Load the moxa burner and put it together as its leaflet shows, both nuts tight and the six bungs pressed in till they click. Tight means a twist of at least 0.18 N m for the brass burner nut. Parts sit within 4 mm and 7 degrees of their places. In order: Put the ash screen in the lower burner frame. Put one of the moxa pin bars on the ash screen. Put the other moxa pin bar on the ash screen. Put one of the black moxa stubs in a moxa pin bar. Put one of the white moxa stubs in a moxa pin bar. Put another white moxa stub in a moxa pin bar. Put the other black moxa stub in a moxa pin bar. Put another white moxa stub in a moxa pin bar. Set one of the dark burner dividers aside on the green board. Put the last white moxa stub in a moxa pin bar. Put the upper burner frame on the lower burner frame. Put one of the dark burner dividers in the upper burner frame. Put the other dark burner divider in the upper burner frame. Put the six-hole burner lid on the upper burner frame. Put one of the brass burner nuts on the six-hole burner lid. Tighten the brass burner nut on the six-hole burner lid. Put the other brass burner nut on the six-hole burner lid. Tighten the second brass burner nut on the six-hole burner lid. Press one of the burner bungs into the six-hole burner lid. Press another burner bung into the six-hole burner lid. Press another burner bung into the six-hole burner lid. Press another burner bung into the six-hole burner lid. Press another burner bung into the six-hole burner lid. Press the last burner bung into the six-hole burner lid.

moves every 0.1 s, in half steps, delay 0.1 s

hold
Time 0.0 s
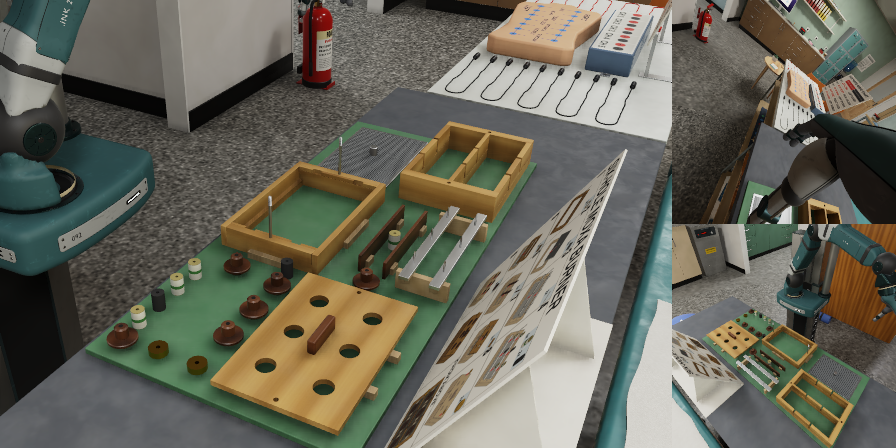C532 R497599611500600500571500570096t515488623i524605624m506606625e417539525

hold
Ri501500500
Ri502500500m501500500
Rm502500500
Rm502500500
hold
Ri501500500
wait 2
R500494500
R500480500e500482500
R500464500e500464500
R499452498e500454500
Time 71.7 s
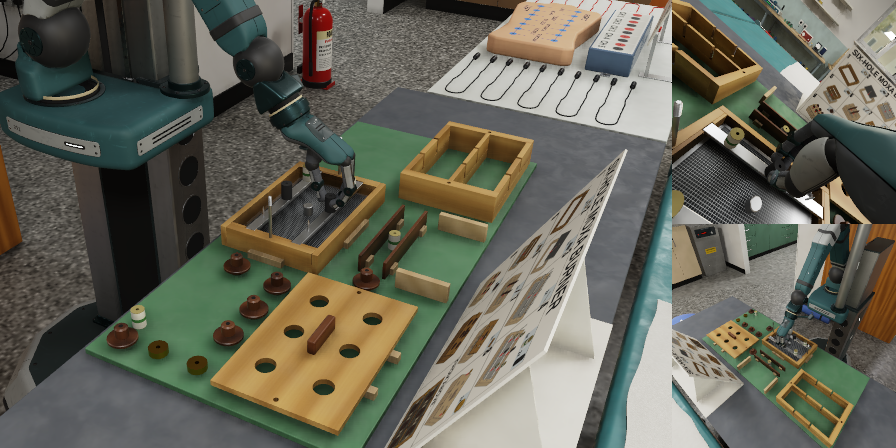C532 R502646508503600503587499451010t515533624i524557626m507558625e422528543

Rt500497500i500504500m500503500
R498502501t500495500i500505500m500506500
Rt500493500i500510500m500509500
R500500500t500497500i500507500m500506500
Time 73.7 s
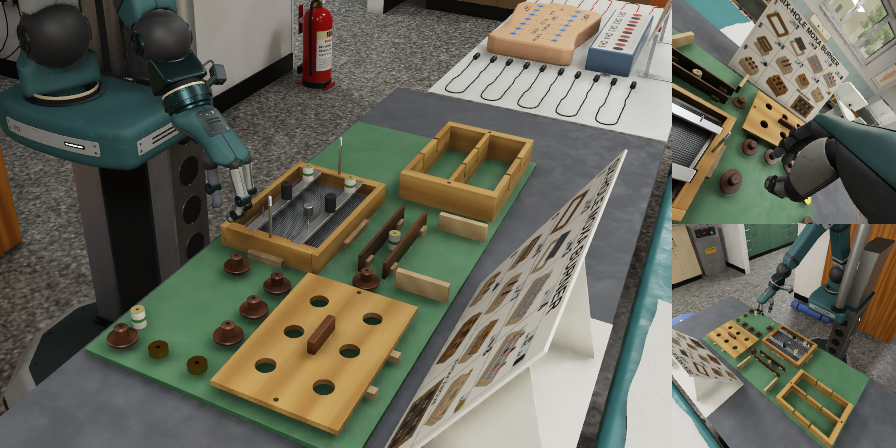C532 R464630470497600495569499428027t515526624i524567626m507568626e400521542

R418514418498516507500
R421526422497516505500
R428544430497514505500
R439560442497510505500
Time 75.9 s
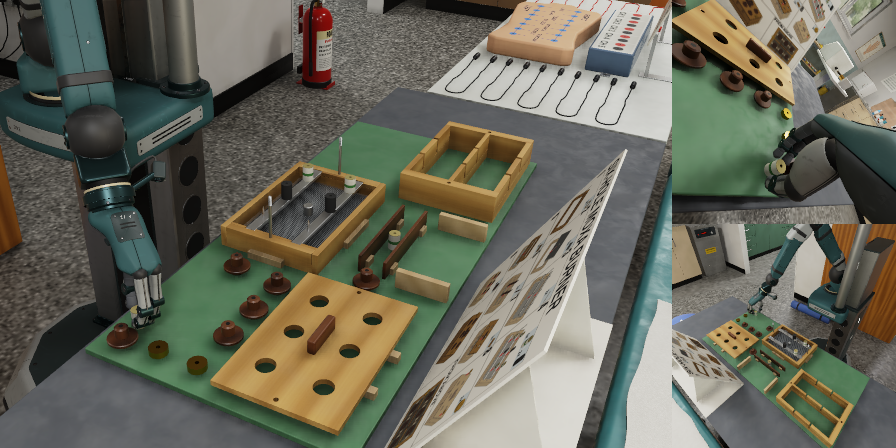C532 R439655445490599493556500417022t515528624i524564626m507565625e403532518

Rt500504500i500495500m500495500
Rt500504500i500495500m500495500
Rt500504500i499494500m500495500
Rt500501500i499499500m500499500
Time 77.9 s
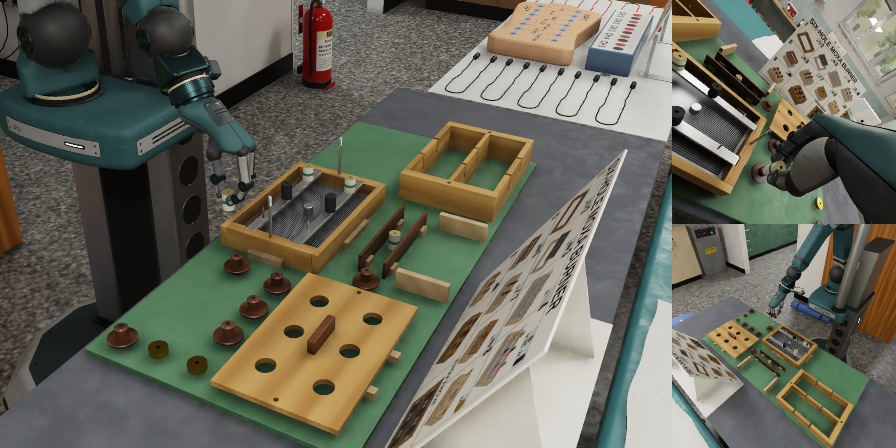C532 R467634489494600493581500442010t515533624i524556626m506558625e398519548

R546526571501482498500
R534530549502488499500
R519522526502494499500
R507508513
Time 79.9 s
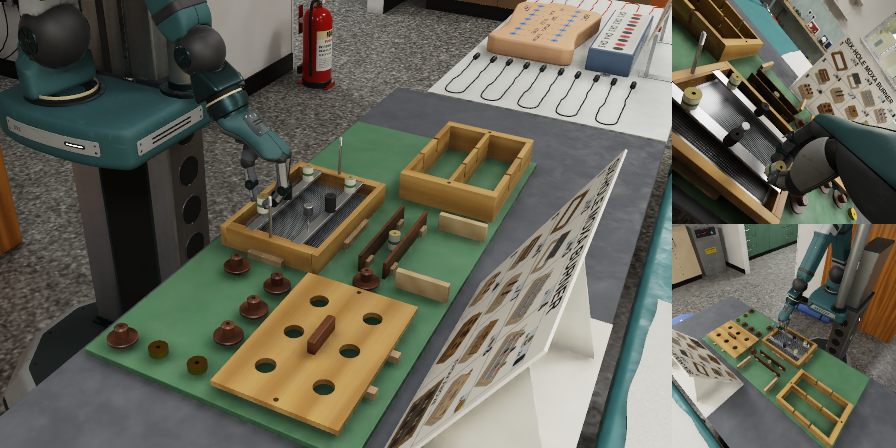C532 R476644501493600494588503453010t515533624i524556626m506558625e407521546

hold
hold
R500508500
R500514500
R500512500
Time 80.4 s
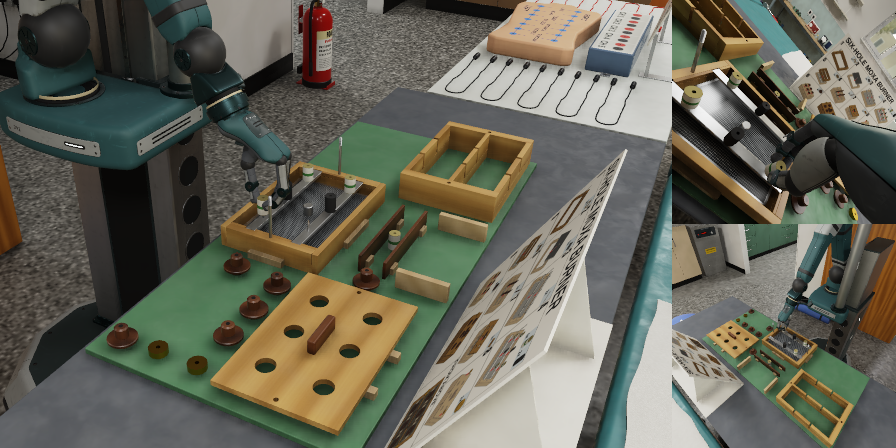C532 R476645501493600494588503453010t515533624i524556626m506558625e408522545

R499508502t499505499m500497499
Rt500502500i500499500m500499500
Rt500499500i500501500m500501500
Rt501497500i500504500m500503500
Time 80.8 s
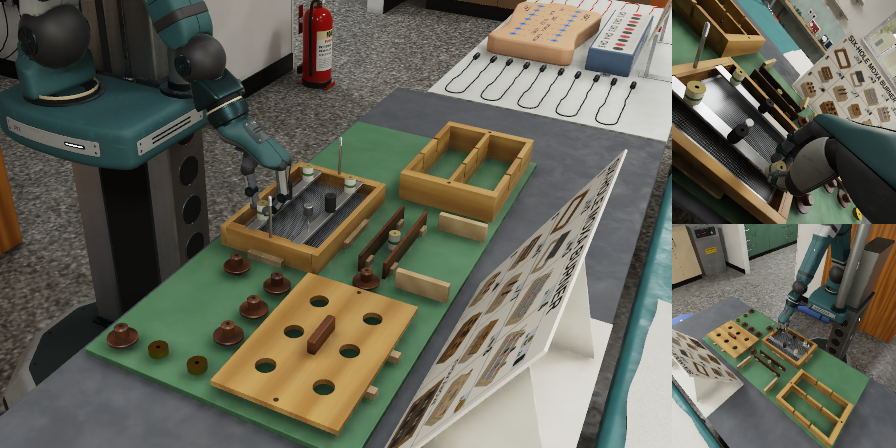C532 R476647502493600495588503453010t515532625i524556626m506559625e409522545

Rt500495500i500506500m500505500
Rt500493500i500511500m500508500
Rt500497500i500507500m500506500
Rm500503500
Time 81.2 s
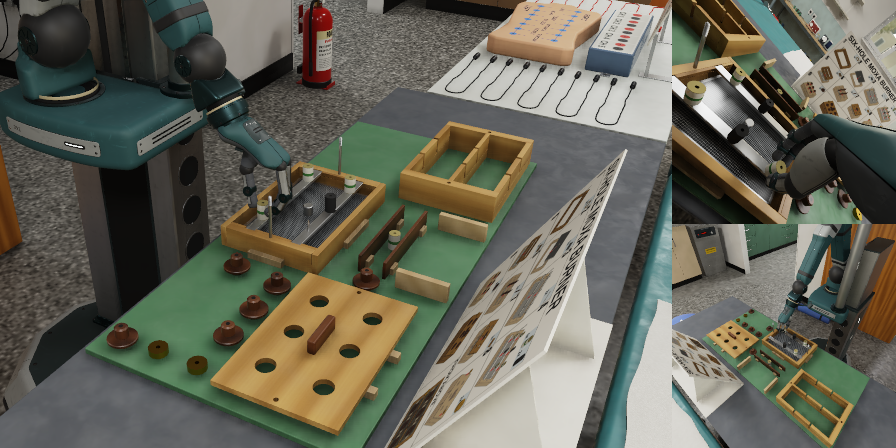C532 R476647502493600495588503453021t515528625i524563626m506564626e409522545

hold
hold
R500496500
R502478499
R504462499t500506500i499494500m500495500
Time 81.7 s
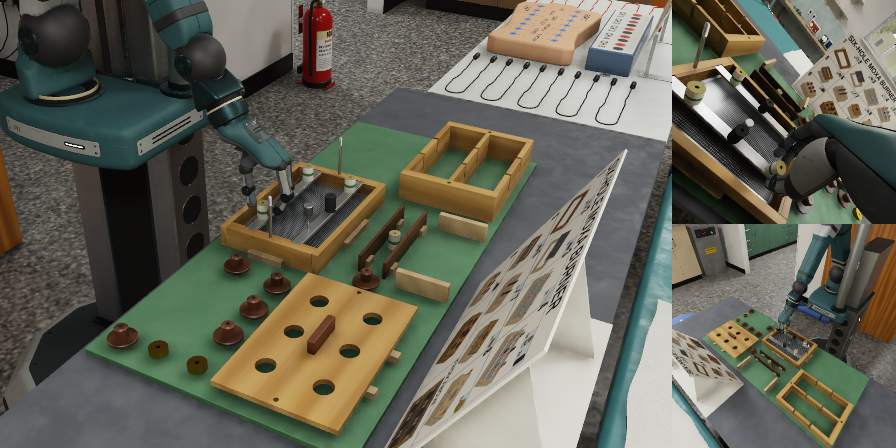C532 R476646502493600495588503453025t515527625i524567626m506567626e409522545

R520466499502500499500
R543482497502498499500t500502500i500499500m500499500
R572494491501498498500t500506499i500497499m500497499
R594500489503498495500t500501500i500499500m500498500
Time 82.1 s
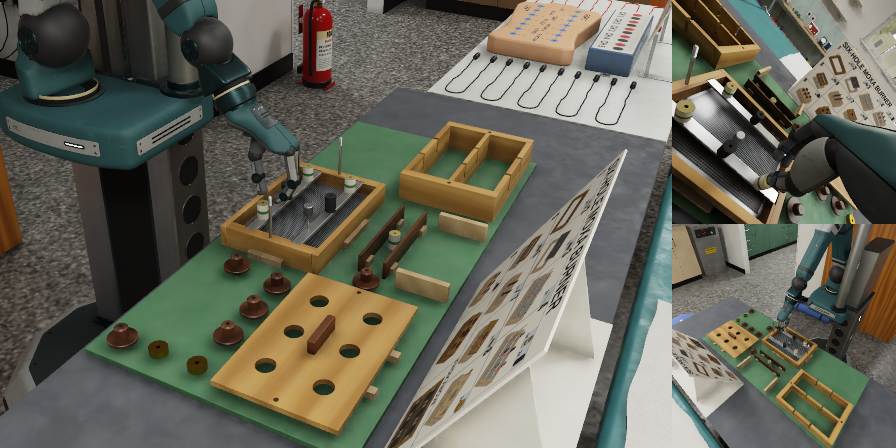C532 R481640501494600495588503453016t515531625i524562626m506563626e407521546

R605500491503498495500
R610500492503498495500t500499500
R611500491502498493500
R606500493502500493500
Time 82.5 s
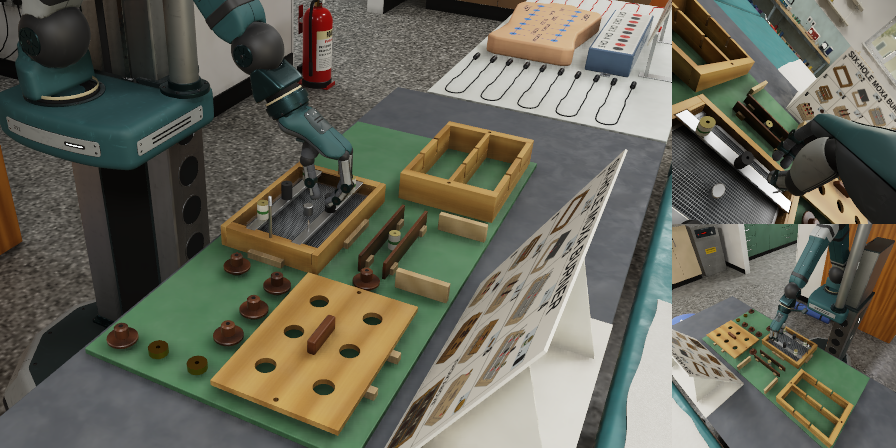C532 R503640499496600498589502455013t515533625i524561626m506561626e420528542

R586500496503500495500
R563500496
R532498498501500496500
R511498501
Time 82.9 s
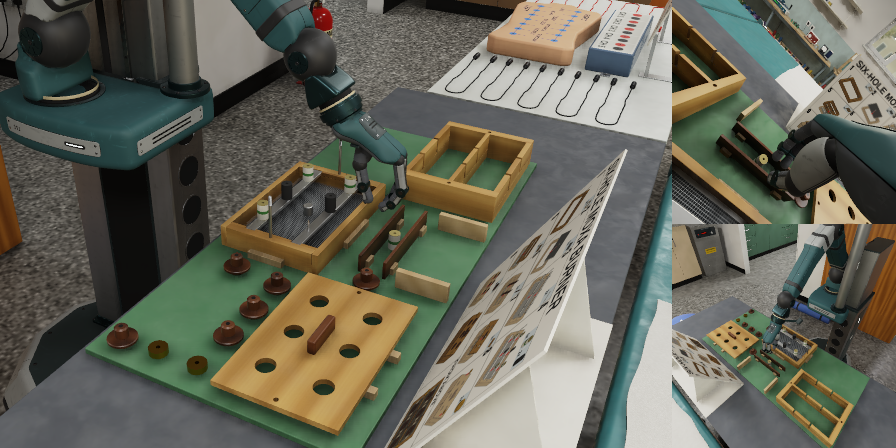C532 R521640497499600500590501456013t515533624i524561626m506561626e431535538

hold
R500500500500500500500
hold
hold
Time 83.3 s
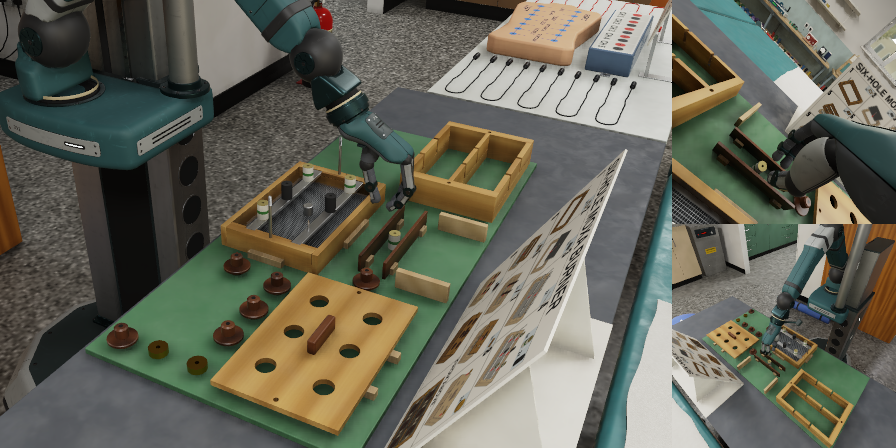C532 R523640497500600500589500455013t515533624i524561626m506561626e431536538

B501500500
B507500500
B516500500
R498500499 B519500500
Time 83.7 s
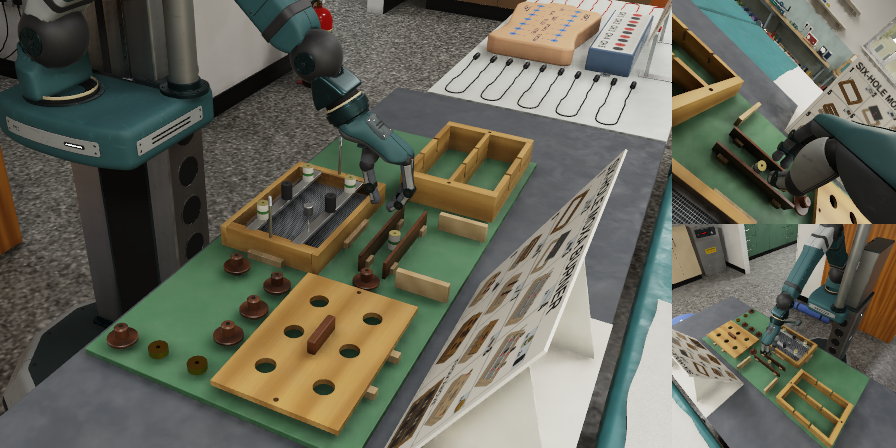C532 R523640496500600500589500455013t515533624i524561626m506561626e431536537

B512500500
hold
hold
hold
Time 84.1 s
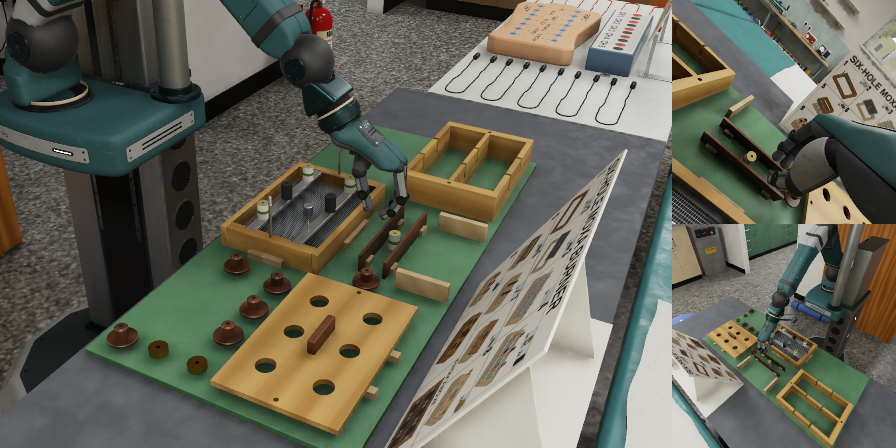C532 R520640492500600500589500455013t515533624i524561626m506561626e429536533

hold
R500512500
R499526498
R499530498
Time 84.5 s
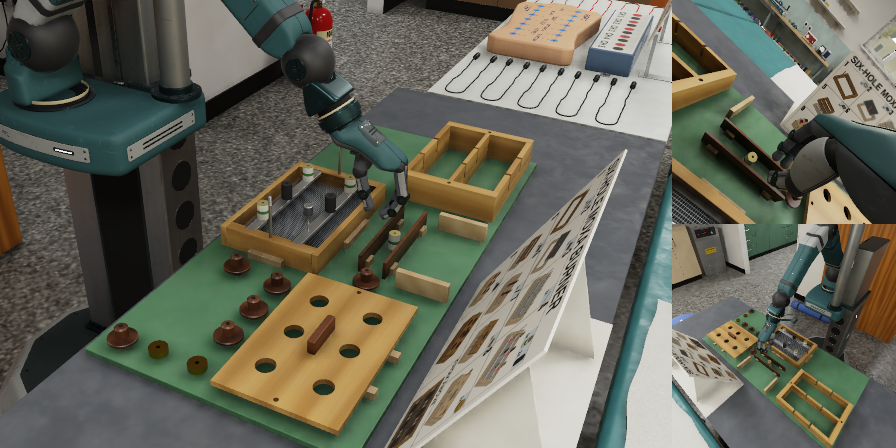C532 R520641492500600500589500455013t515533624i524561626m506561626e429536533

R500524500
R498514501
hold
R500500500
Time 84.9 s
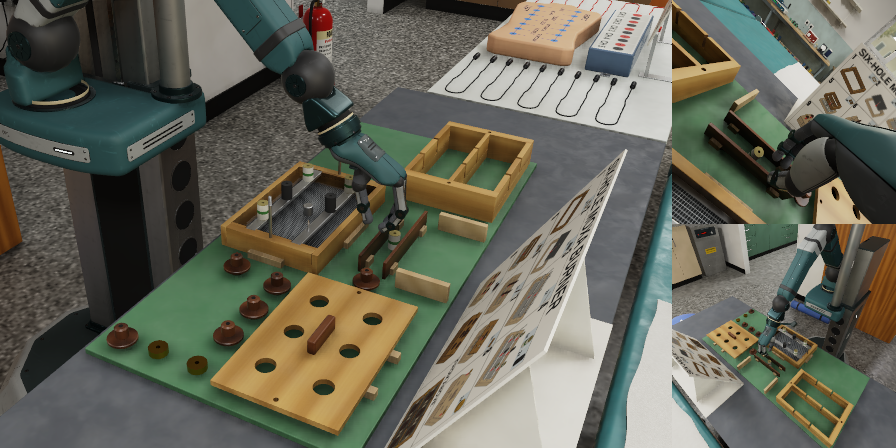C532 R520646491500600500589500455013t515533624i524561626m506561626e431538532

hold
R500502500
R500510500
R501518502499500498500
R501522502
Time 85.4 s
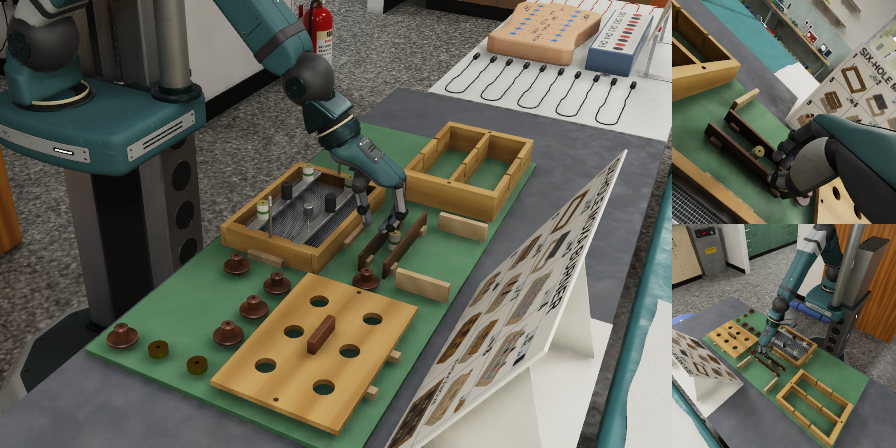C532 R520647491500600500589500455013t515533624i524561626m506561626e432539531

R500520500
R500518500
R500518500
R498516501
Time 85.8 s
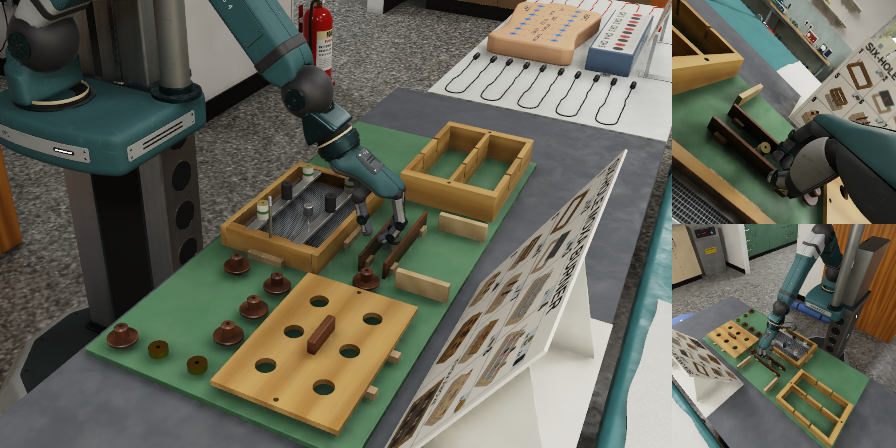C532 R520652492501600500589499455013t515533624i524561626m506561626e434540530

R498514501
R500510500
R500504500
hold
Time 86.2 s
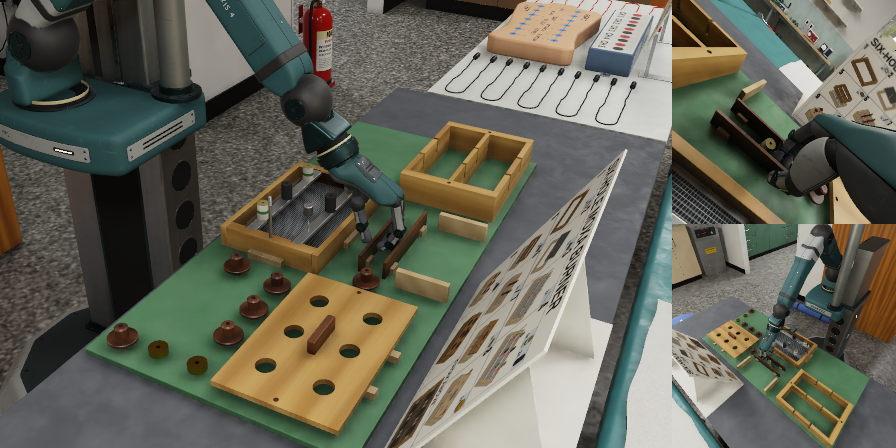C532 R520655492501600500589499455013t515533624i524561626m506561626e435542530

Rt500505500i500494500m500495500
hold
Rt500505500i500494500m500494500
Rt500505500i500493500m500494500
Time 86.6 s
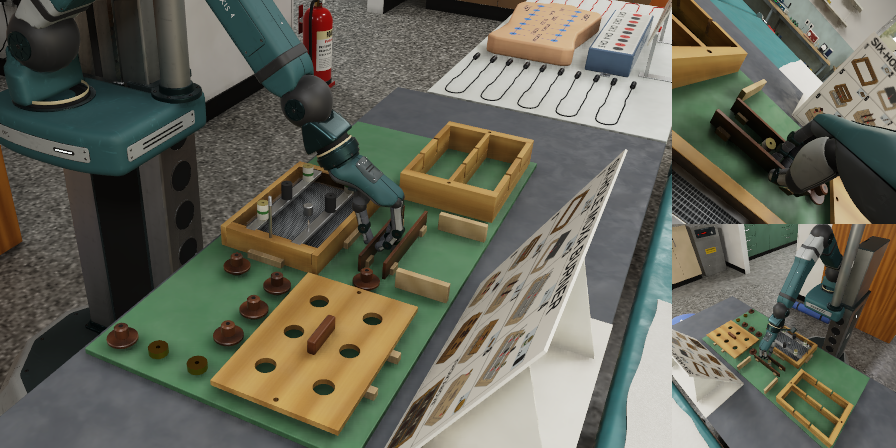C532 R520655492501600500589499455005t515537624i524556626m506557626e435542530

Rt500503500m500494500
Rt500504498i499497498m500499498
R498496501t501507497i499497497m500498497
R498476501i499498498
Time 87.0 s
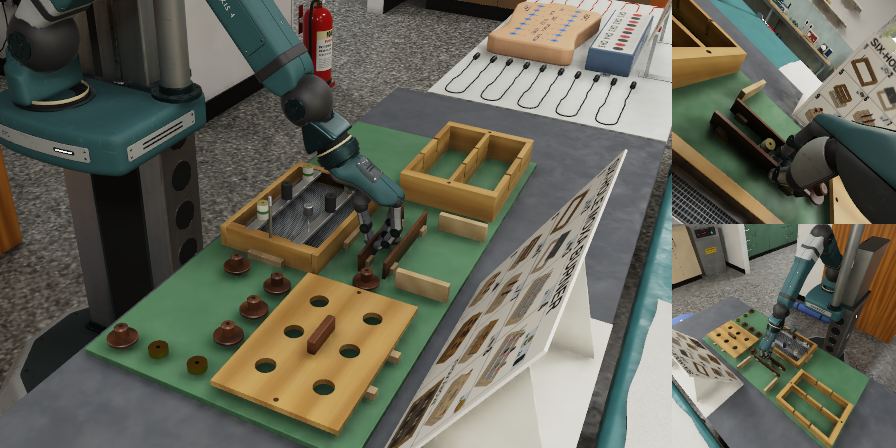C532 R520655492501600500589499455002t515537625i524554626m507554626e435542530

R496452501
R489428505
R480414511
R464412520
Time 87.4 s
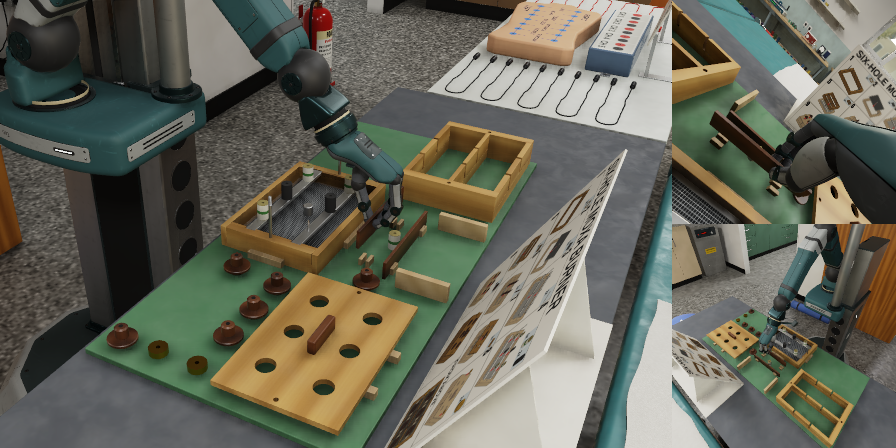C532 R519643492501600500589499455002t515538624i524555626m507555625e430537532

R451420525
R436438533
R425454538
R420470542
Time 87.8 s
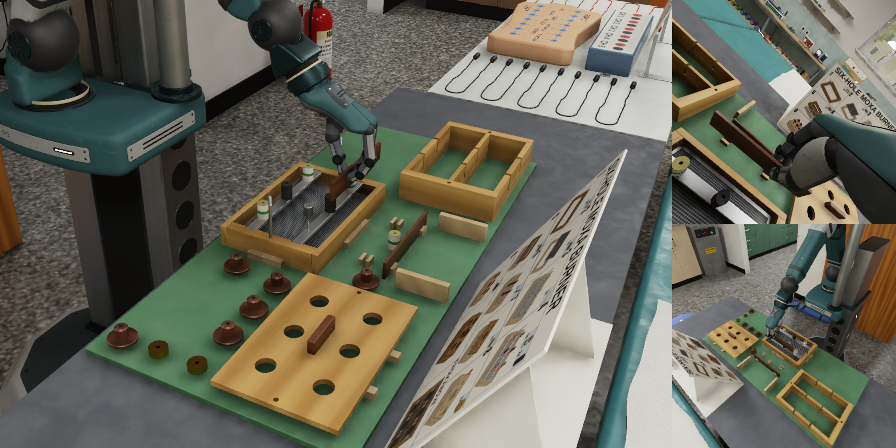C532 R507628498501600500589499455001t515538624i524555626m507555625e416526539

R420484542
R435494534
R453498525
R476502512
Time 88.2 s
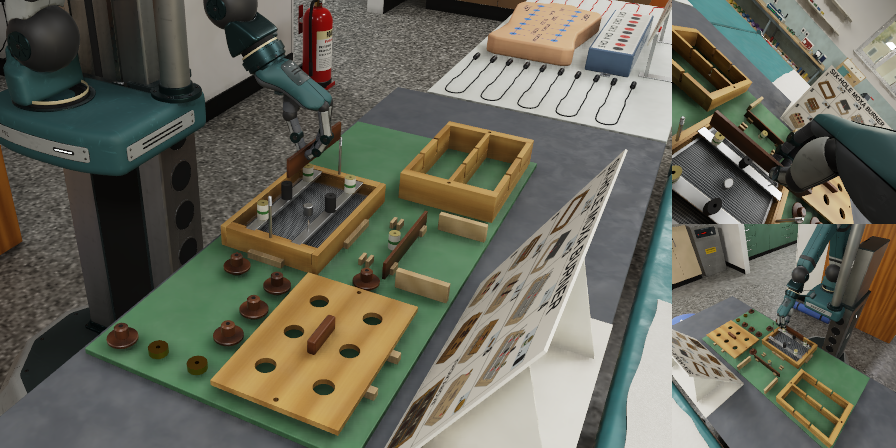C532 R492624506502600500589498455001t515538624i524555626m507555625e401519547

R491502504
R498502501501500504500
R500500500
hold
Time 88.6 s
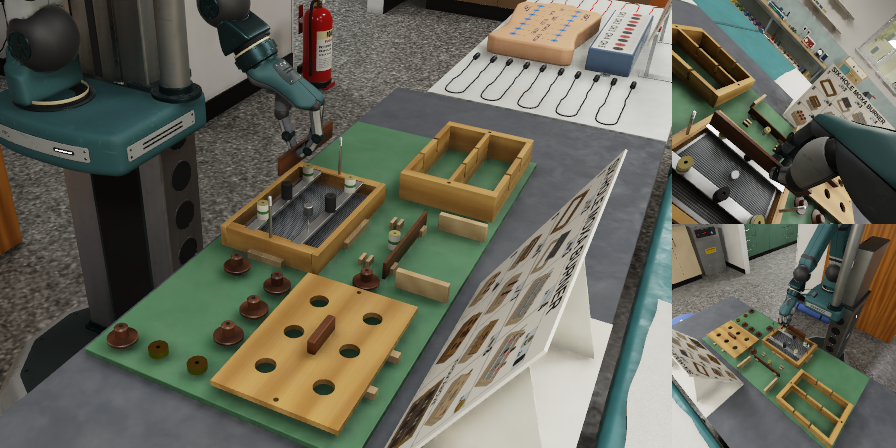C532 R489624507500600500590500455001t515538624i524555626m507555625e399519548

B499500500
B493500500
B481500500
Ri499496498m499498499 B467500500
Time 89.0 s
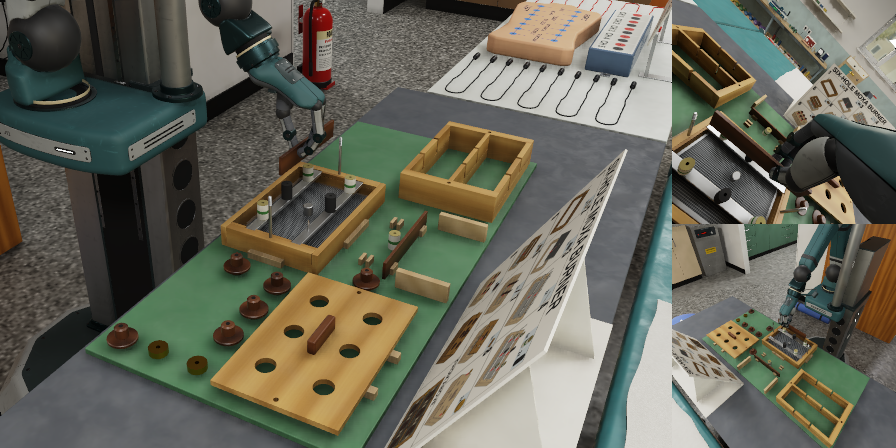C532 R490624509500600501590500455001t515538624i524555626m507555625e399519549

B456500500
B447500500
B441500499
B438500499
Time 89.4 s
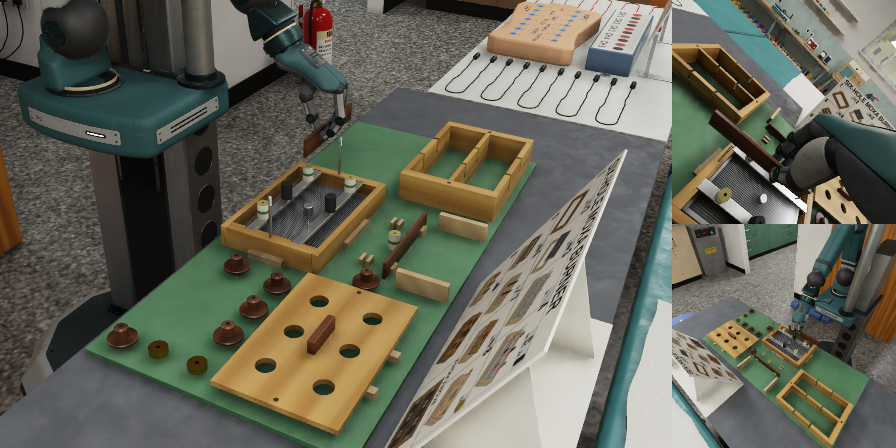C532 R499624527500600500590500455001t515538624i524554625m506555625e407519565

B439500500
B443500500
R499500498499500498500 B450500499
B461500499
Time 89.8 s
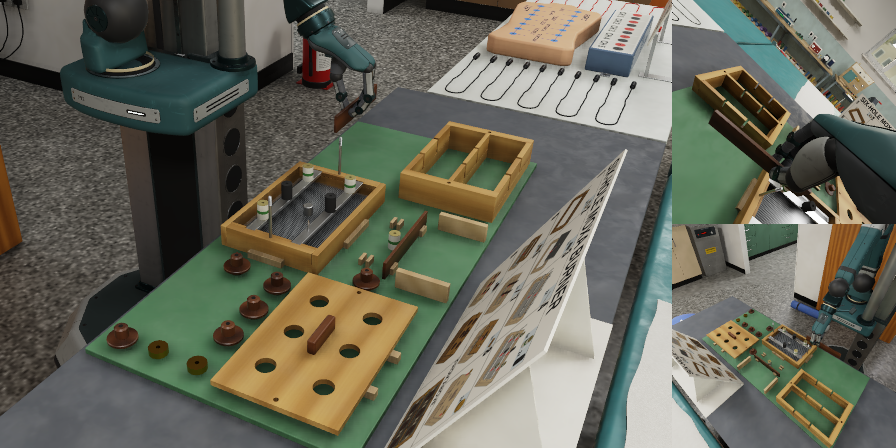C532 R511624550500600500589500455001t515538624i524554625m506555625e419519588

B473500500
B487500500
hold
hold
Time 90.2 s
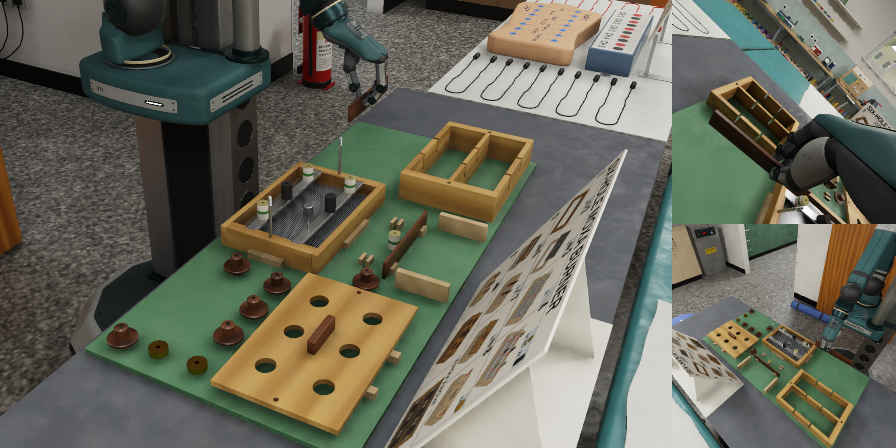C532 R516624558500600500589500455001t515538624i524554625m506555625e425519599

hold
hold
hold
hold
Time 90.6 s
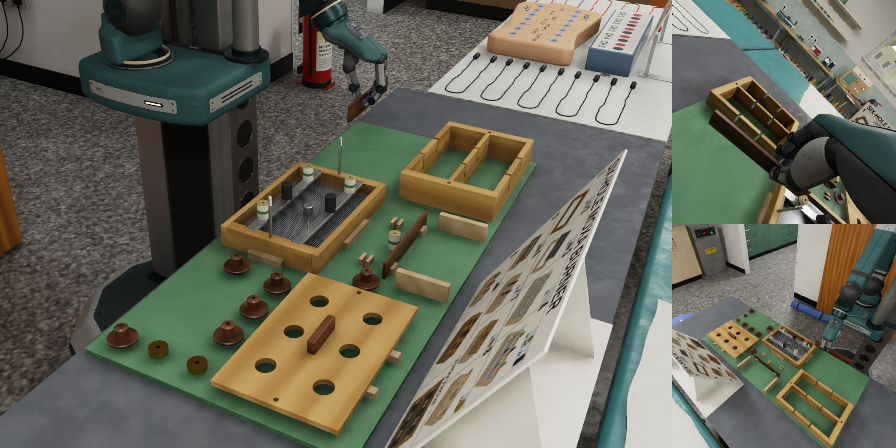C532 R515624558500600500589500455001t515538624i524554625m506555625e425519599

hold
R505514511501500498500
R510534520503500495500
R510560522503500495500
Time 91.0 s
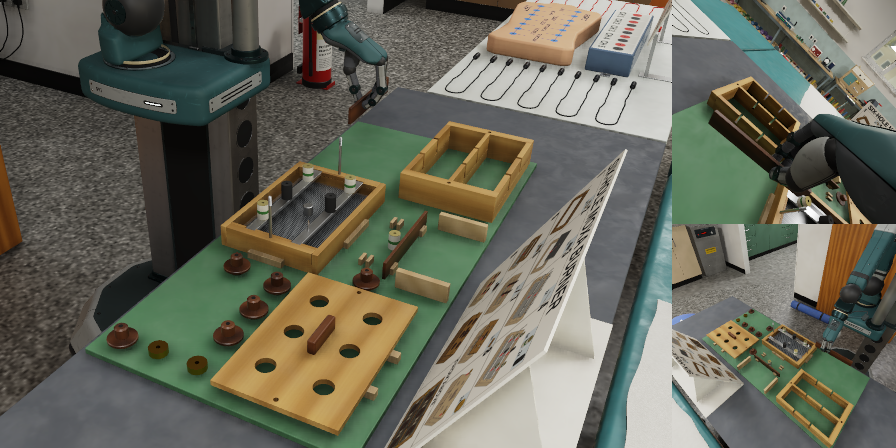C532 R516627559502600500589499455001t515538624i524554625m506555625e425519599

R508580516
R505588511501500498500
R502584506
R501566504
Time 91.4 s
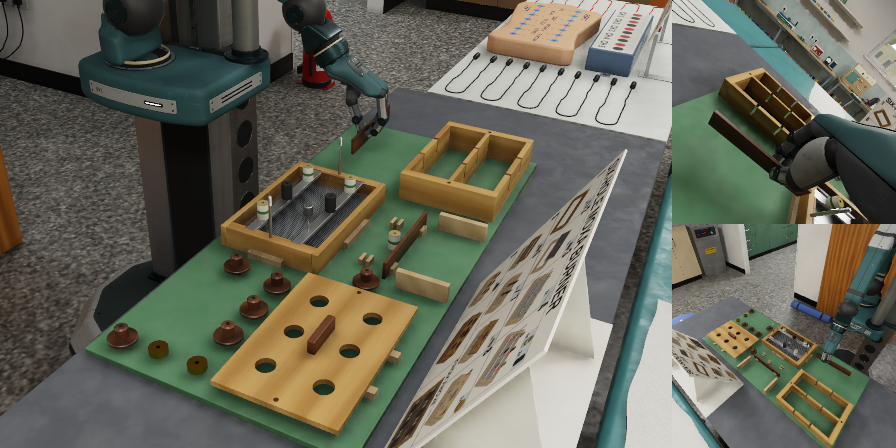C532 R518644562504600502589498455001t515538624i524554625m506555625e436523595

R501546502
R498524501
R498506501
hold
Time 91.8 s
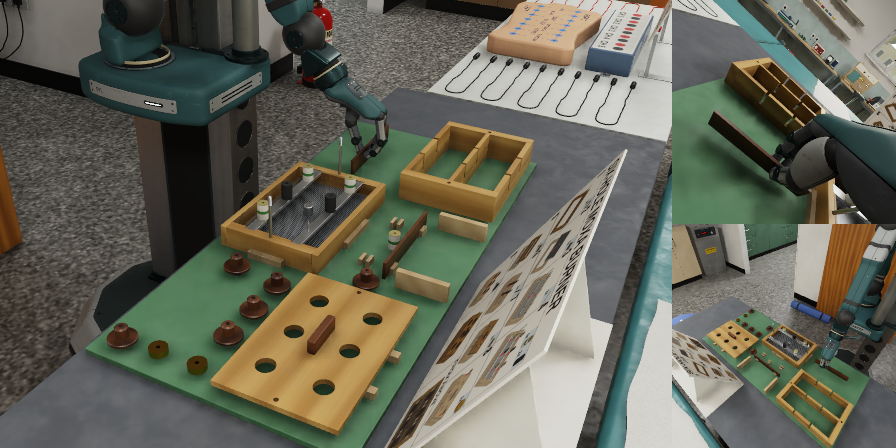C532 R518652562504600502589497455001t515538624i524554625m506555625e444527591

hold
R502506499
R501512498502502499500
R501514498
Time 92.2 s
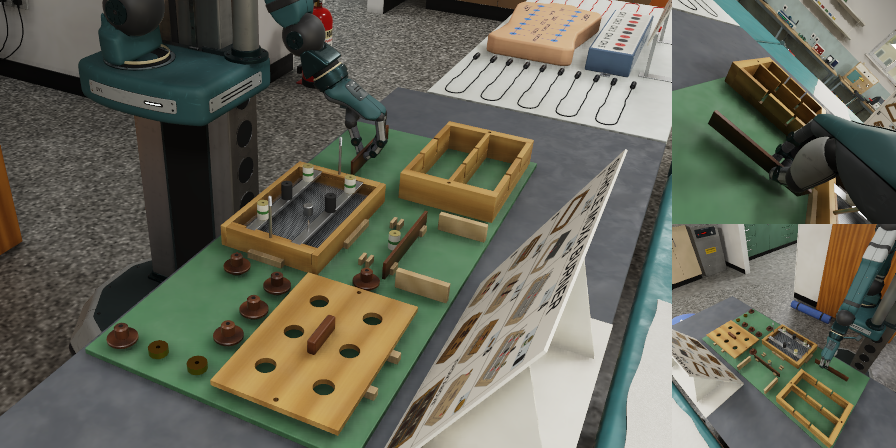C532 R518653562504600502589497455001t515538624i524554625m506555625e444527591

R500510500
R500508500
R500506500t501504499i499497500m500498500
R500504500t500501500i500499500m500499500
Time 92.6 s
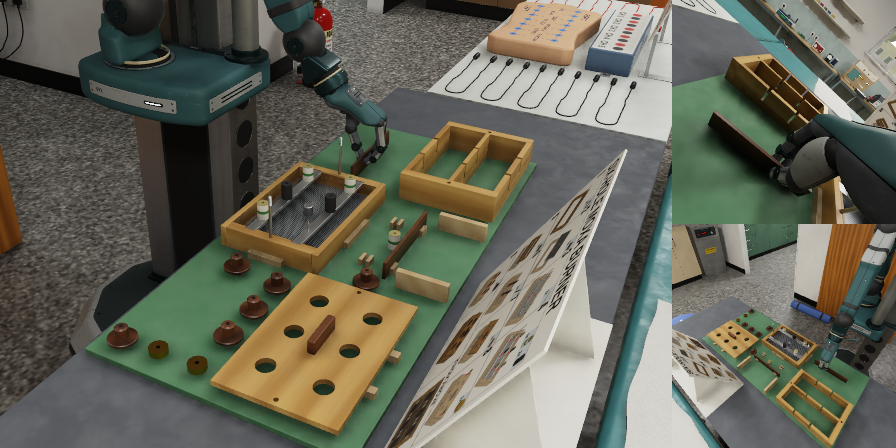C532 R518655562504600503589497454001t515538624i524554625m506555625e446528590

Rt500499500i500501500m500501500
Rt500497500i500504500m500503500
Rt500495500i500506500m500506500
Rt500494500i500507500m500507500
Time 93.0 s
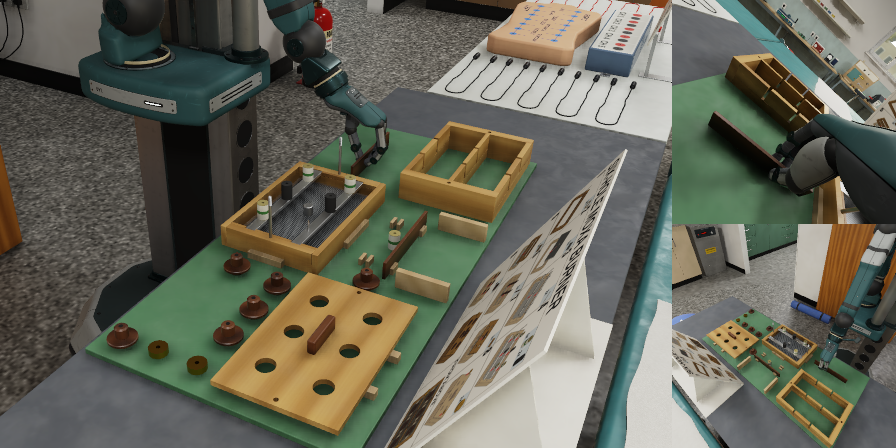C532 R518655562504600503589498454006t515536624i524557625m506557625e447529590

Rm500505500
hold
R500496500
R499474498
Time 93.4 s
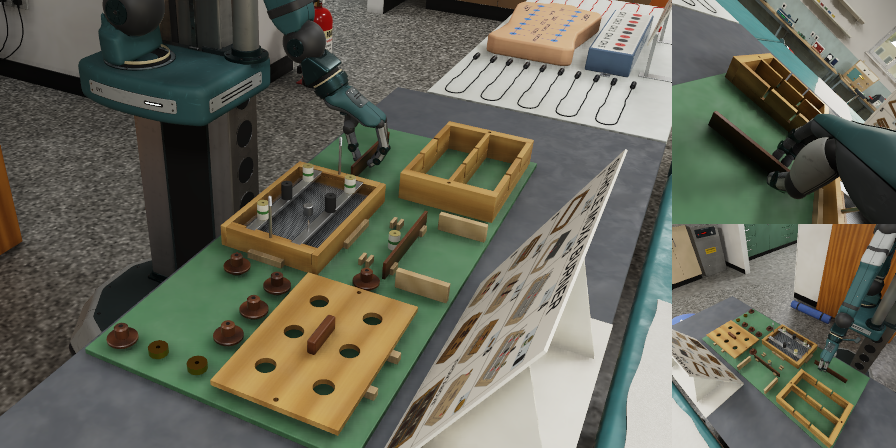C532 R518655562504600503589498454017t515531624i524563625m506563625e447529590

R496448493500502500500
R492424479502508499500
R490412463506516498500t500498500i500502500m500502500
R488418441507524496500
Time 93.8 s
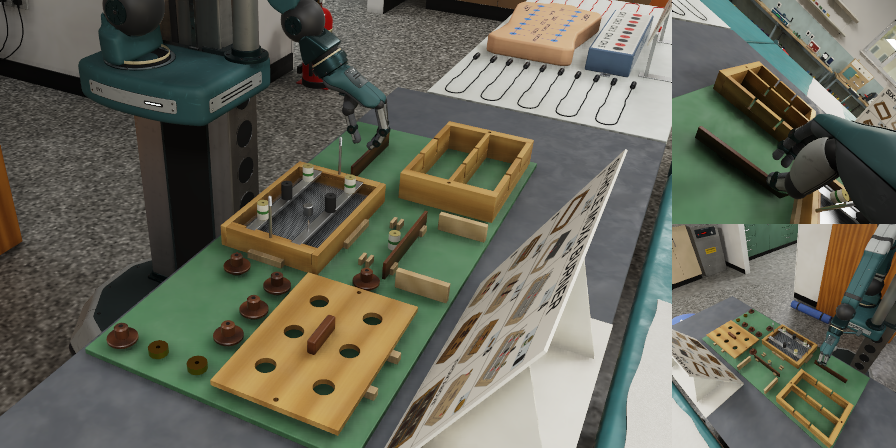C532 R517643559505600503587498450017t515531624i524563625m506563625e439524592

R483434422507530496500
R478456409509534494500
R476474403509536494500
R476486401509536494500
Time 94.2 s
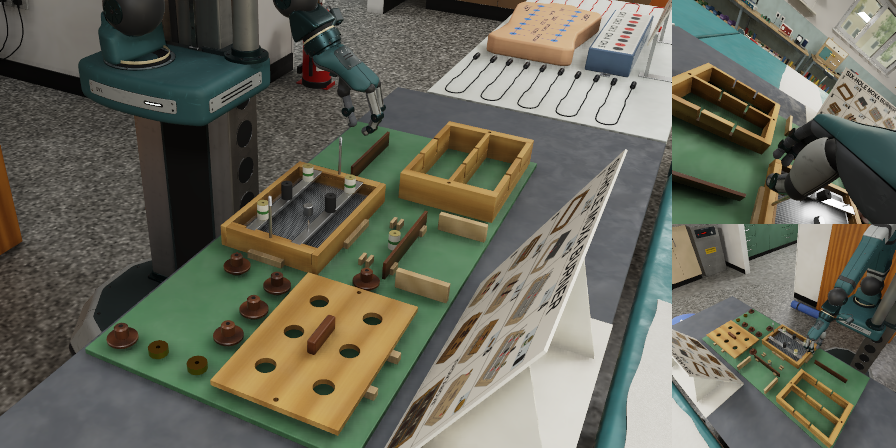C532 R514630543510599508573498432021t515529624i524565625m506565625e430521593

R475496399509536494500
R472502396508536492500
R472502394506536490500
R471502392506534490500
